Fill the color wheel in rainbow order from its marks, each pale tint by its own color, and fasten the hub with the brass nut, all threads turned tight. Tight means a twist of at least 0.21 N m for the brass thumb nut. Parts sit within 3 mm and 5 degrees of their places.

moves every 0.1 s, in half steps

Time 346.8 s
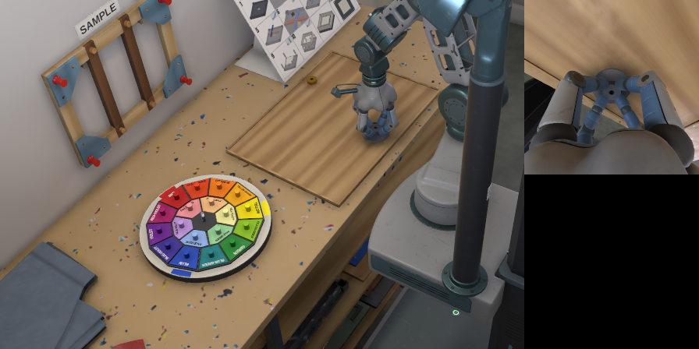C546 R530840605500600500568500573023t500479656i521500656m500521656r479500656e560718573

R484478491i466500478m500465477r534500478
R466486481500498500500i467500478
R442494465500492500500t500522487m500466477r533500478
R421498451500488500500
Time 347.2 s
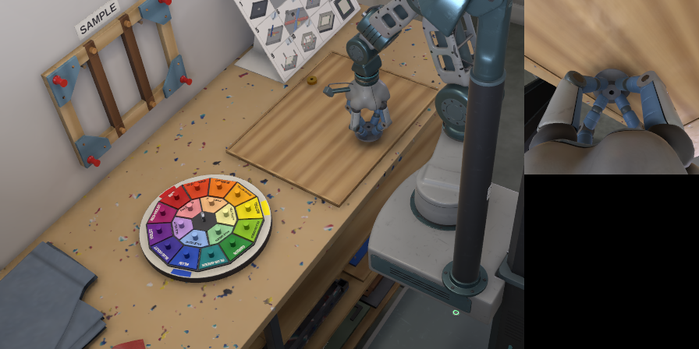C546 R524837601500600500566500575023t500479656i521500656m500521656r479500656e558716570

R399500440500484500500
R384500431498480499500e432510489
R377500425500478500500t500523487i466500477m500465476r534500477
R377498425500478500500
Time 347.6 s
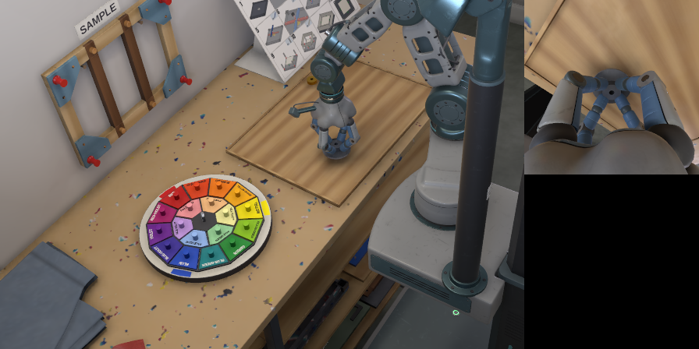C546 R501837587500600500556500583023t500479656i521500656m500521656r479500656e544718568

R375492426499478502500
R377484427499478502500
R379470425499480502500
R377460425500480500500
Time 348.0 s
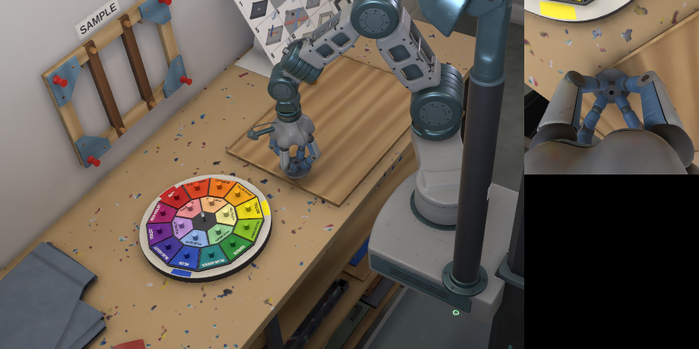C546 R474833571500600500542500591023t500479656i521500656m500521656r479500656e527720563

R375460426500478500500
R377468425500478500500
R377480425499478502500
R378490427499480502500e410540465
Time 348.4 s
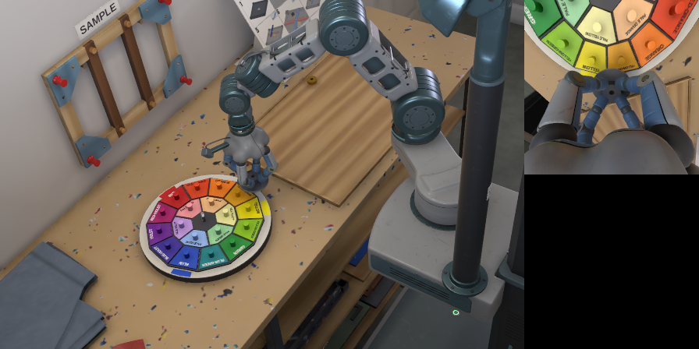C546 R448826555500600500527500596023t500479656i521500656m500521656r479500656e509724555

R382496430500480500500
R391500433500480500500
R409502443499482502500
R431504459499486502500
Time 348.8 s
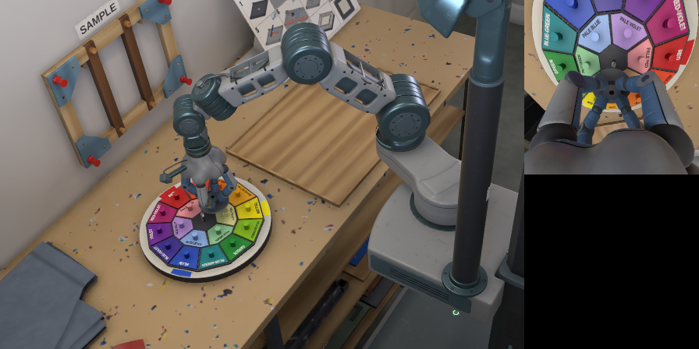C546 R427826543501600500515500599023t500479656i521500656m500521656r479500656e491733547

R459506476501490503500
R479506487501494503500
R491504495
R497502501
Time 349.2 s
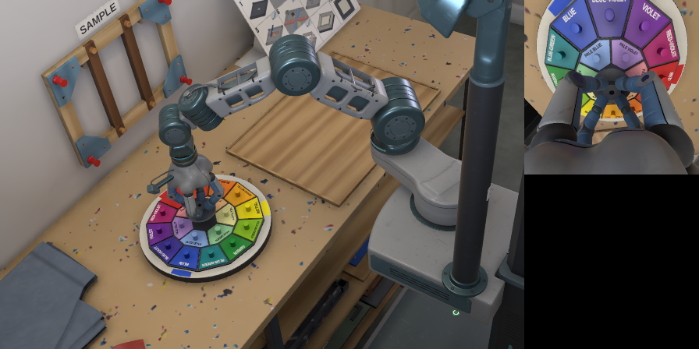C546 R419827538501600500508500600023t500479656i521500656m500521656r479500656e486736544

hold
R500502500
hold
hold
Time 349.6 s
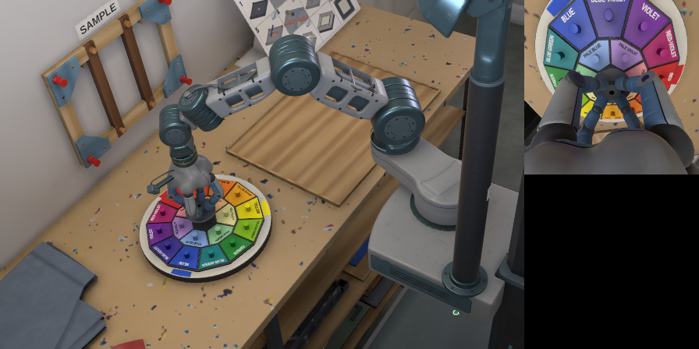C546 R419828538500600500508500600023t500479656i521500656m500521656r479500656e486736544

hold
R502504501
R503510499
R503514499
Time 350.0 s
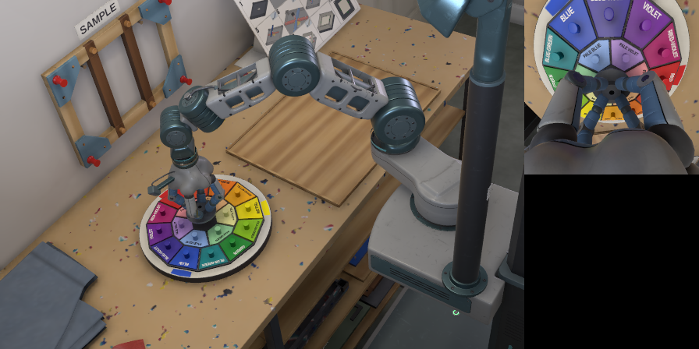C546 R419829538500600500508500600023t500479656i521500656m500521656r479500656e485736544

R500512500
R499508502
Rt500522488r534500478
hold
hold
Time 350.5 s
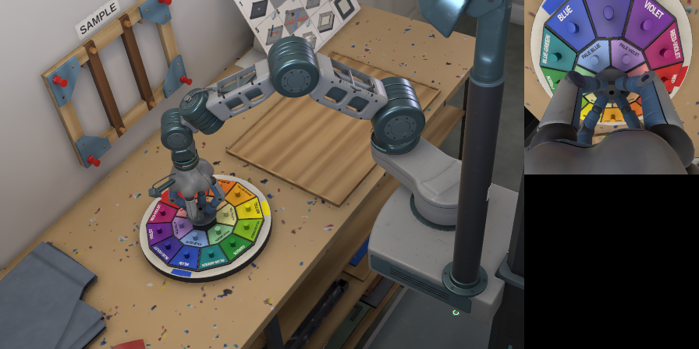C546 R419831538500600500508500600023t500479656i521500656m500521656r479500656e485737544

R500506500
R500512500
R500514500
R500510500
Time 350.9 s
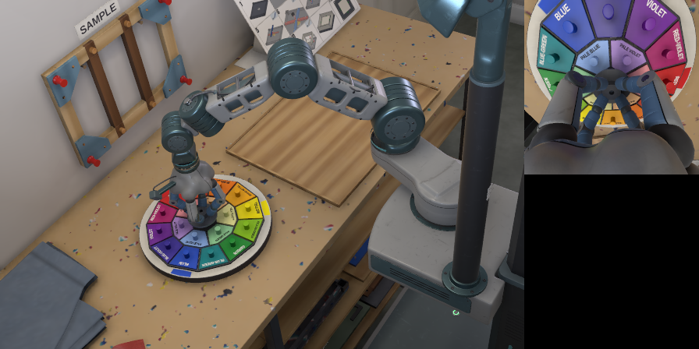C546 R419833538500600500508500600023t500479656i521500656m500521656r479500656e484738544

R500506500
hold
hold
hold
R500506500
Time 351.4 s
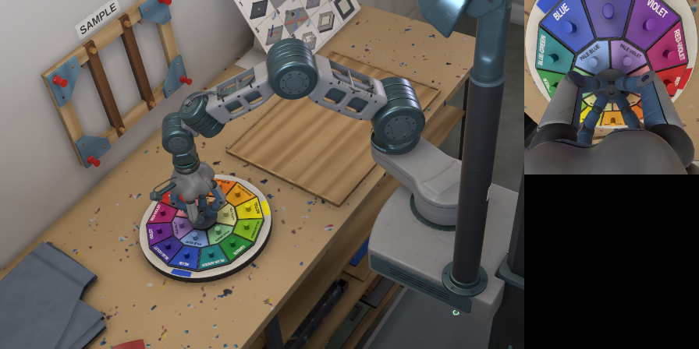C546 R419834538500600500508500600023t500479656i521500656m500521656r479500656e484738544

R500512500
R500514500
R500514500
R500512500
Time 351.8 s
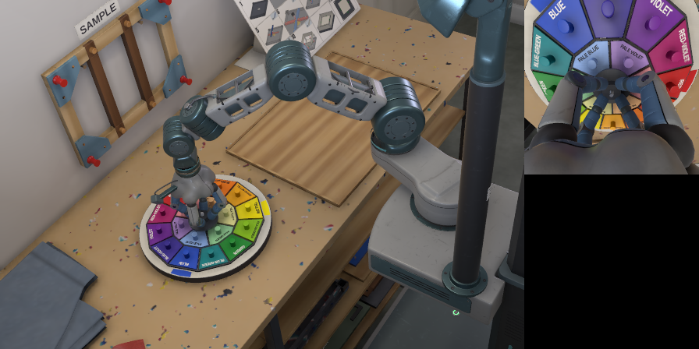C546 R419836538500600500508500600023t500479656i521500656m500521656r479500656e483739544

R500510500
hold
hold
R500500500t500517492i473500484m500473484r526500485
R500496500t500506498i490500496m500490496r509500496
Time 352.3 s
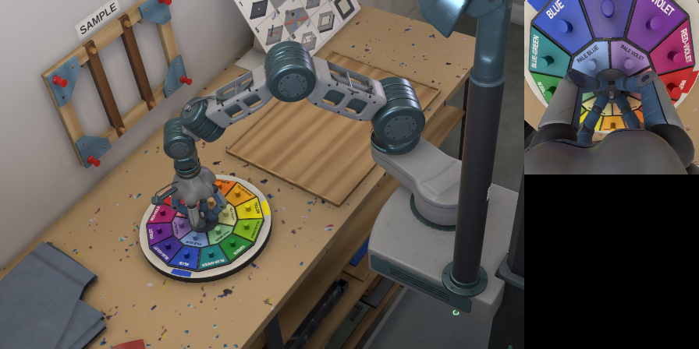C546 R419837538500600500508500600024t500478656i521500656m500521656r479500656e483739544

R500490500t500499500i501500500m500501500r499500500
R500482500t500497500i503500500m500503500r497500500
R502470501t500495499i505500499m500505499r496500499
R503462503t500491500i509500500m500509500r491500500
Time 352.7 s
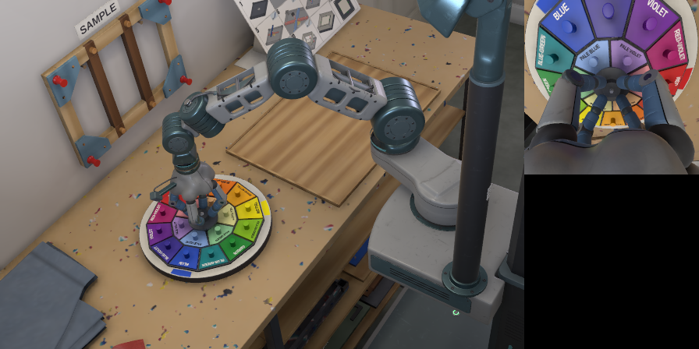C546 R419833538500600500508500600033t500474656i526500656m500525656r475500656e484738544

R510466516500498500500i508500501
R517478533500494500500t500495501m500506501r494500501
R530488556500484500500
R544496577498472499500e542488547
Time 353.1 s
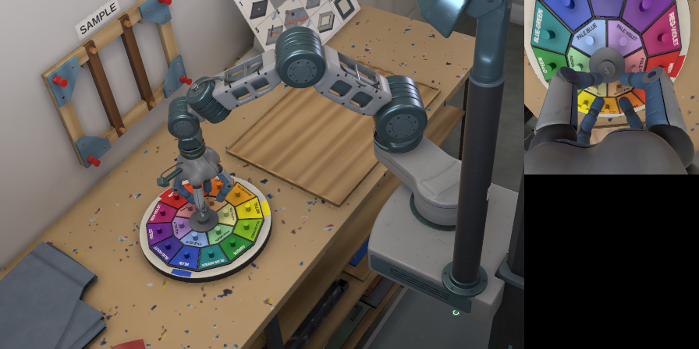C546 R423829544500600500502500600046t500467657i532500657m500532657r468500657e489734548

R557500598498462499500e549490558
R562500613500456500500e554488560
R565500618500454500500e557486558
R566500620501452498500e551492556
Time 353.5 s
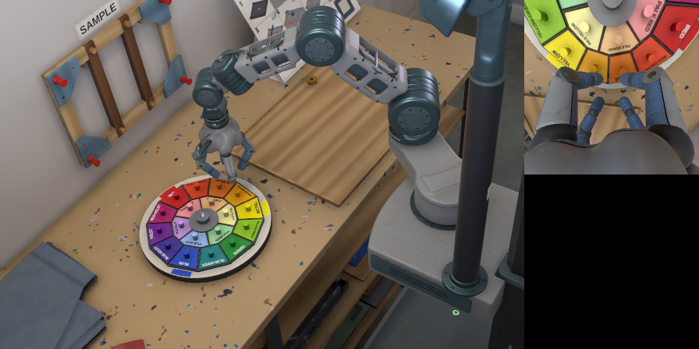C546 R436828567499600500472500596047t500467657i532500657m500533657r468500657e500731560

R568500623501452498500
R568498621500452500500
R568500621500450500500
R566500620500450500500
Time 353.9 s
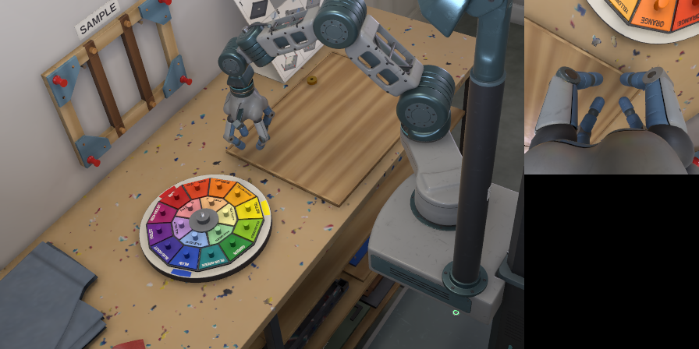C546 R452828596500600500437500577047t500467657i532500657m500533657r468500657e511730572

R566500620501452498500
R566500620501452498500
R566500620500452500500e539518555
R568500621500452500500e539522555
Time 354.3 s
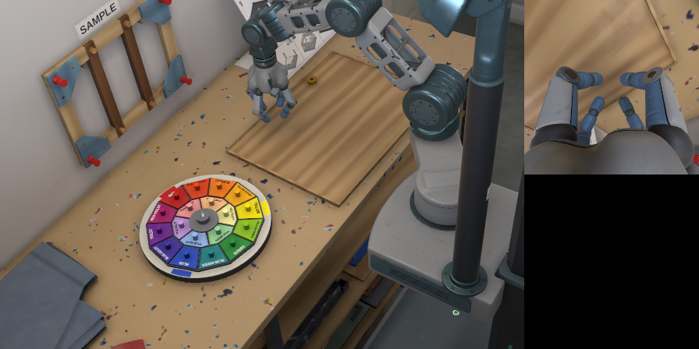C546 R464828618500600499416500555047t500467657i532500657m500533657r468500657e519732584

R569500619502450501500e535524553
R567500618502450501500
R566500620502452501500
R565502618500452500500
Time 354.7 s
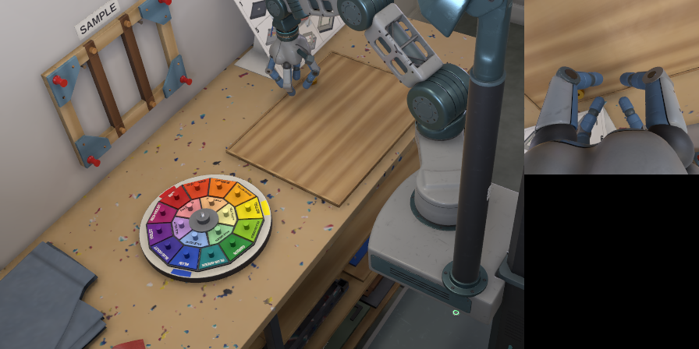C546 R480828647500600500402500517047t500467657i532500657m500533657r468500657e526738596

R557508604500454500500
R548516587503458499500
R534528564503468499500
R522538543502478501500
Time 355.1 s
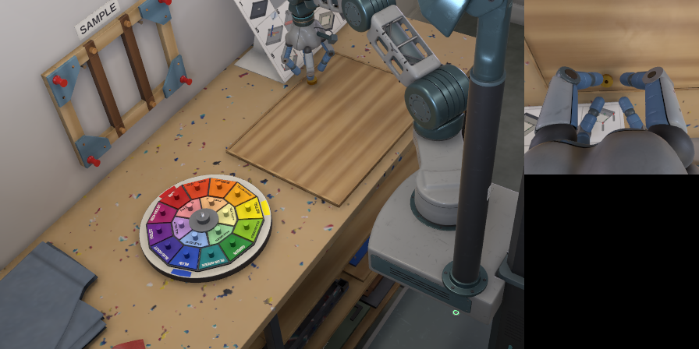C546 R490833664500600499400500490047t500467657i532500657m500533657r468500657e528747606

R510540522502488501500
R504532508
R500520500
R498512499
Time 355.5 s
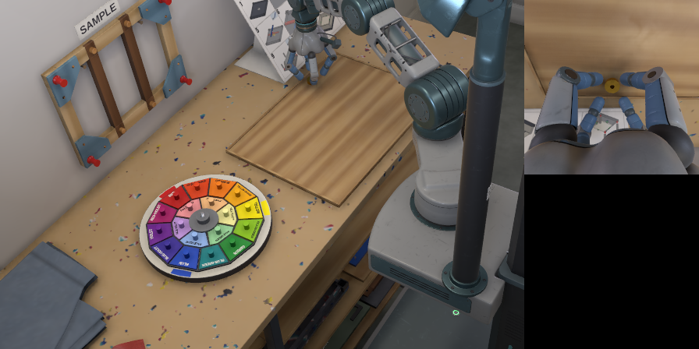C546 R491839666500600500401500487047t500467657i532500657m500533657r468500657e528751608

hold
hold
hold
hold
R501510498t500504500i497500500m500497500r503500500
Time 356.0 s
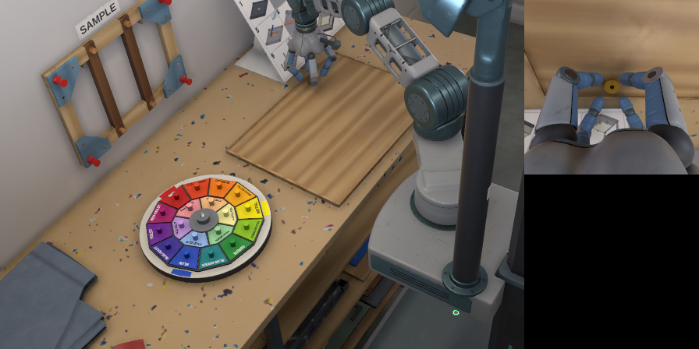C546 R491839666500600500401500487047t500467657i532500657m500533657r468500657e528751608

R499520497t500506498i490500497m500489497r510500497
R499524497t500503500i497500500m500497500r503500500
R498518499t500508497i487500495m500486495r513500495
R500510500t500499502i503500502m500503502r497500502
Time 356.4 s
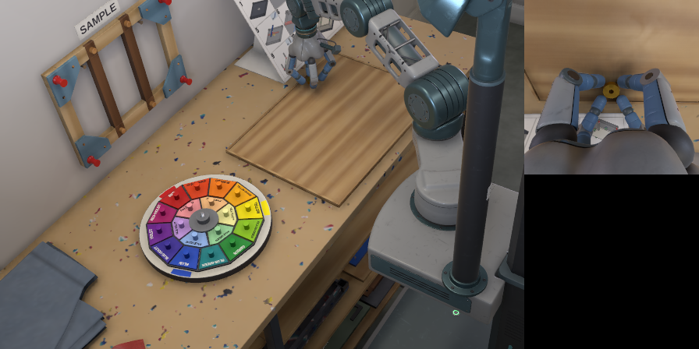C546 R490843665500600500401500487033t500473656i525500656m500525656r475500655e528753609

Rt500506498i490500496m500490496r510500496
Rt500496502i507500503m500507503r493500503
Ri506500502m500506502r494500502
Ri508500503m500508503r492500503
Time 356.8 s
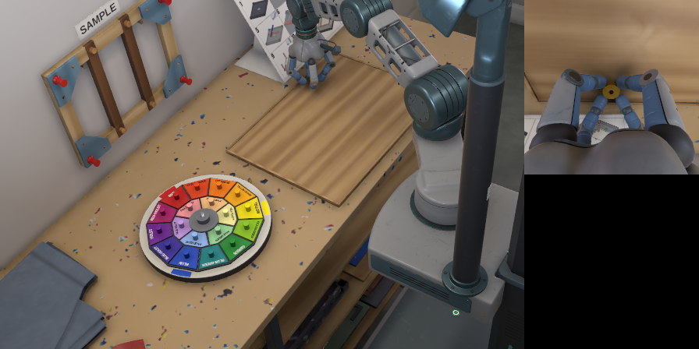C546 R490844665500600500401500487033t500473657i527500656m500526656r474500656e527753609

Rt500497501i504500501r497500501
Rt500504501i496500501m500496501r504500501
hold
Rt500505500i495500500m500495500r505500500
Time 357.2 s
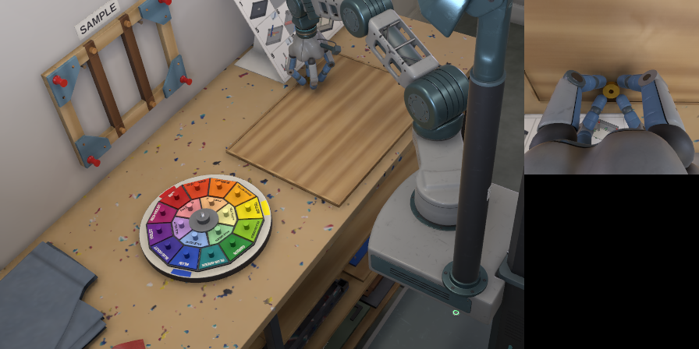C546 R490843665500600500401500487031t500475658i526500658m500525658r474500658e528753609

Rt500503499i497500499m500496499r503500499
Rt500506498i492500497m500492497r508500497
Rt500508497i488500495m500488495r512500495
Ri490500496r510500496
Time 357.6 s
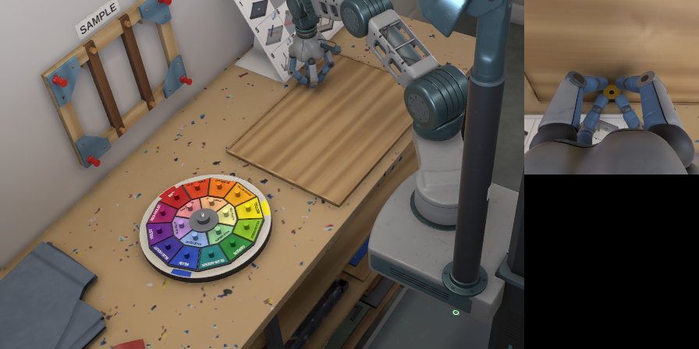C546 R491843666500600500401500487024t500478657i522500657m500521657r479500657e528753609

hold
R500500500m500491496
R500498500
R498492499
R499486497e505498497
R495484490500496500500
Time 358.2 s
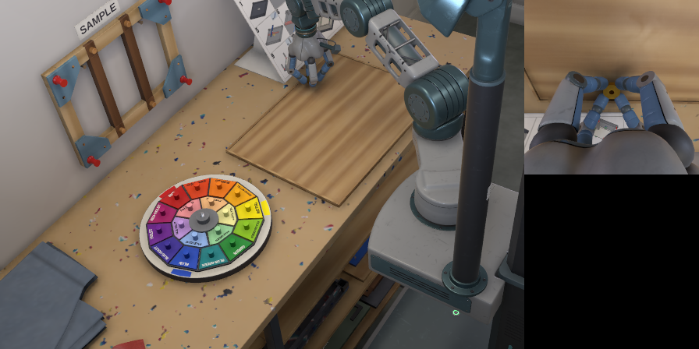C546 R490843665500600500401500487024t500478657i522500657m500521657r479500656e528753608

R488488477500492500500
R472492455500482500500
R459496430500466500500
R448498408500450500500
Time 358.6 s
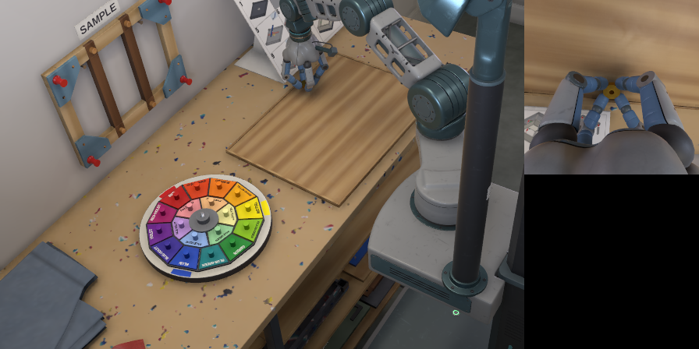C546 R486841659500600500403500477024t500478657i522500657m500521657r479500657e527748604

R439498388500434500500
R432500377498426499500e477474442
R430500372498424499500e473480441
R430500372498422499500e468484441
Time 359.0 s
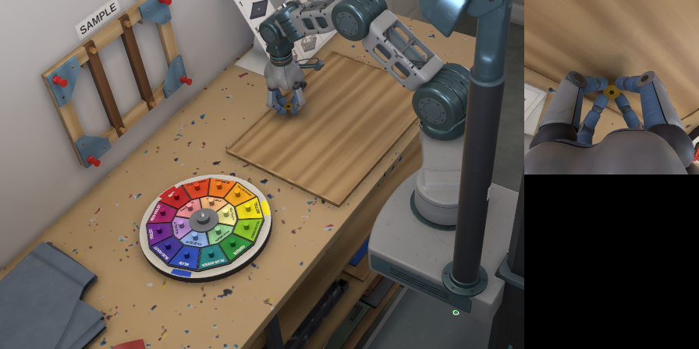C546 R473841635500600500425500434024t500478657i522500657m500521657r479500656e522742592

R430498372500422500500e467488441
R429494374500422500500
R429486374498424499500
R429474374498424499500
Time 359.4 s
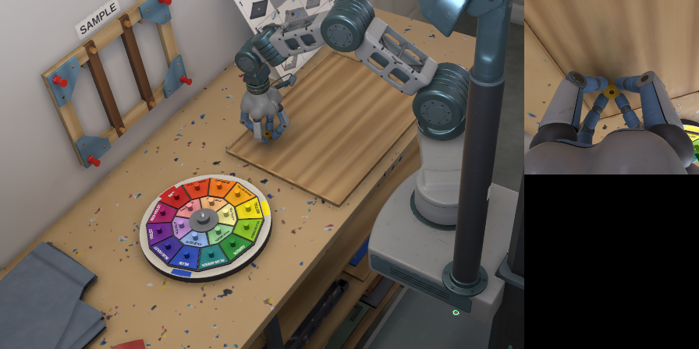C546 R456839604500600500480500402024t500478657i522500657m500521657r479500656e514739579

R429458374500422500500
R429450374499422502500
R429452374498424499500
R429466374498424499500e459506445
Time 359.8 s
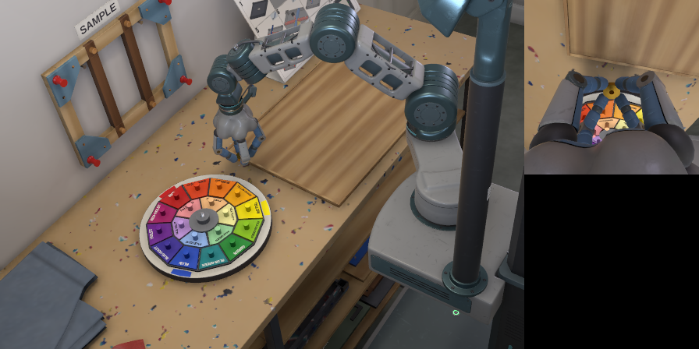C546 R441830578500600500536500407024t500478657i522500657m500521657r479500656e506736566

R429482374500422500500
R432492377500422500500
R433498382500424500500
R443502397498430499500
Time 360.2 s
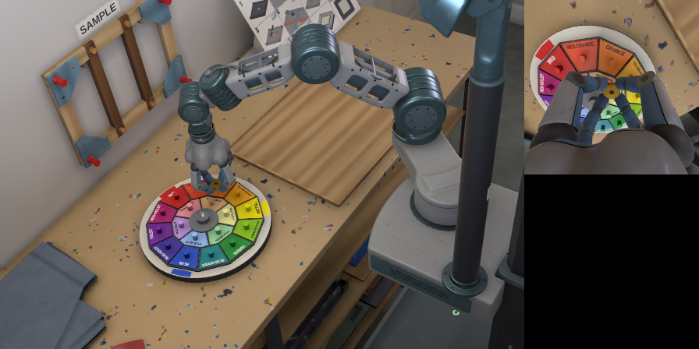C546 R427827551500600500581500441024t500478657i522500657m500521657r479500656e495739554

R455504418497442501500
R470504444499458502500
R483506469499474502500
R492506485499488502500
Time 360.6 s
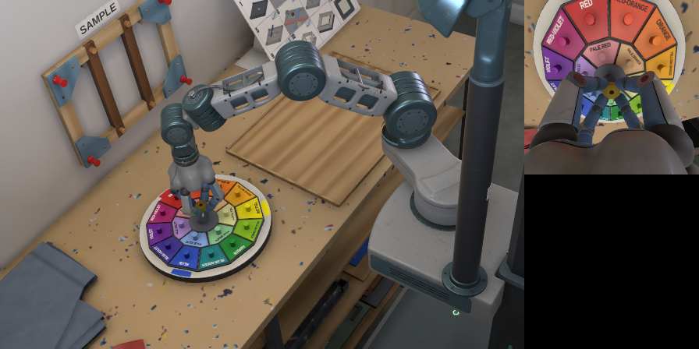C546 R420828538500600500596500471024t500478657i522500657m500521657r479500656e488742547

R497504497
R500502500500500500500
hold
R500500500
R500500500
